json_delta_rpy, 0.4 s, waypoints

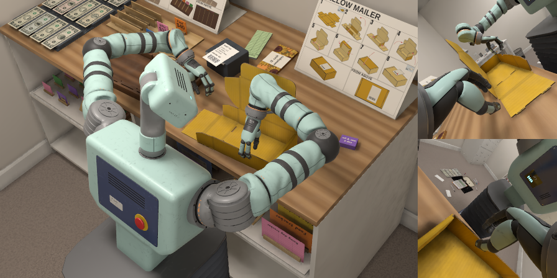R 408 -35 889, 4 1 -100, -99 -12 -4, 27, tips 13 20 104, 18 59 106, 3 59 105. L 517 269 885, -15 -36 -92, -7 93 -35, 35, tips 13 -16 105, 17 -63 105, 4 -63 105. Base. Camera -508 -832 2230, 47 50 -72, 67 -74 -8

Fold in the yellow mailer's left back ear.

{"right": {"position": {"x": 1.3, "y": 0.5, "z": -21.9}, "rotation": {"roll": -0.3, "pitch": -0.6, "yaw": 0.0}, "grip": 0.27, "thumb": {"thumb_x": 0.5, "thumb_y": 4.5, "thumb_z": -0.5}, "index": {"index_x": -0.5, "index_y": -3.5, "index_z": -0.5}, "middle": {"middle_x": 0.0, "middle_y": -2.0, "middle_z": -0.5}}, "left": {"position": {"x": 0.0, "y": 0.1, "z": -0.2}, "thumb": {"thumb_x": 0.2, "thumb_y": -0.3, "thumb_z": 0.0}, "index": {"index_x": 0.0, "index_y": -0.1, "index_z": 0.0}, "middle": {"middle_x": 0.0, "middle_y": -0.1, "middle_z": 0.0}}, "base": {"forward": 0.1, "left": 0.0, "turn_left": 0.0}}
